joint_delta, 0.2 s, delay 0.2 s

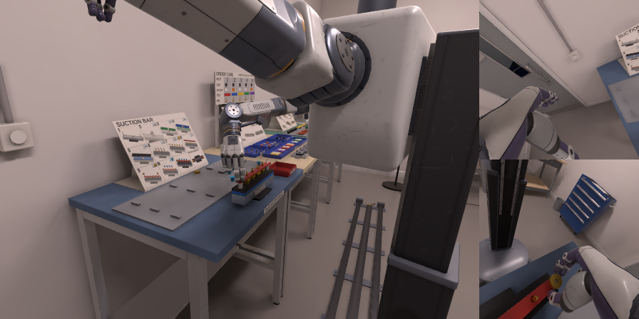R joints 73 27 -89 93 111 -73 -69, 417 -16 959, -8 -6 -100, -65 76 1, 33, tips 15 22 124, 23 70 126, 6 71 125, -10 40 66, -21 39 59. L joints 157 73 -101 122 98 -115 70, 354 355 1377, 0 0 -100, -88 -48 0, 96, tips 15 12 123, 21 -106 124, 4 -106 125, -13 -107 122, -28 -104 102. Torso joints 782. Base. Camera -115 624 1257, 62 -74 -28, -77 -64 1

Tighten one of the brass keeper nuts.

R501495499494502492490488t500506500i500493500m500493500r500500500l500500500 L500500500499499501499500
